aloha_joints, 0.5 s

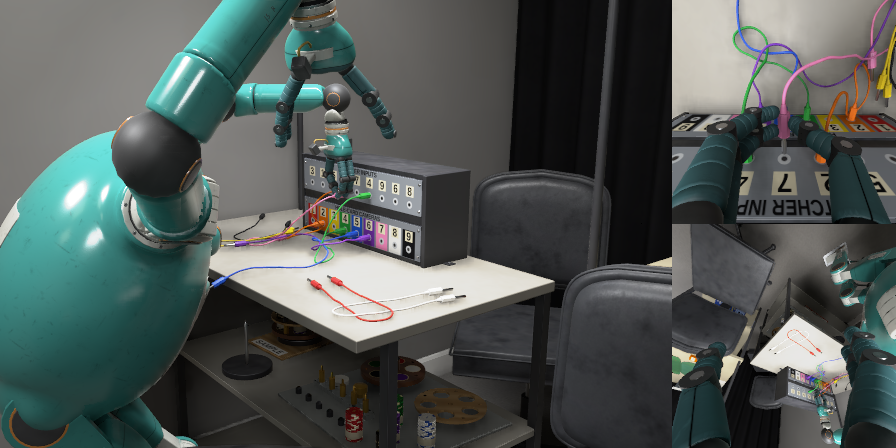R joints 108 128 -29 103 139 -115 -116, 280 -402 392, 25 25 -94, -83 55 -7, 126, tips 0 -75 146, 12 74 147, -12 74 147. L joints 132 88 -96 91 107 -89 -44, 542 367 155, 3 1 -100, -28 96 0, 8, tips 0 12 145, 12 -13 146, -12 -12 146. Torso joints 366. Base. Camera -17 -1315 490, 30 92 -23, 95 -31 0
[2.311, 1.527, -1.682, 1.583, 1.873, -1.561, -0.775, 0.06, 0.000, 0.012, 0.145, 0.012, -0.013, 0.146, -0.012, -0.012, 0.146, 1.890, 2.237, -0.503, 1.791, 2.425, -2.015, -2.023, 1.00, 0.000, -0.075, 0.146, 0.012, 0.074, 0.147, -0.012, 0.074, 0.147, 0.366, 0.000, 0.000, 0.000]

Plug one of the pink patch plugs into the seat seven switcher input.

[2.305, 1.515, -1.679, 1.557, 1.872, -1.563, -0.789, 0.00, 0.000, -0.009, 0.133, 0.012, 0.005, 0.138, -0.012, 0.006, 0.138, 1.890, 2.237, -0.503, 1.791, 2.425, -2.014, -2.023, 1.00, 0.000, -0.075, 0.146, 0.012, 0.074, 0.147, -0.012, 0.074, 0.147, 0.366, 0.000, 0.000, 0.000]
